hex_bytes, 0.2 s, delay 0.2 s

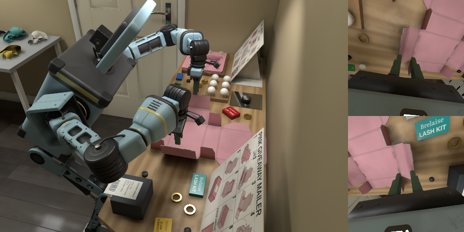R 19 701 806, 4 99 14, -25 15 -96, 24. L 105 702 1150, -3 99 -14, -24 -15 -96, 24. Base. Camera 844, 0 59 80, 100 0 0

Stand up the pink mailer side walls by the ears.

8CB6F48C371967D825AC763F8E68658C48637F5C10800800800
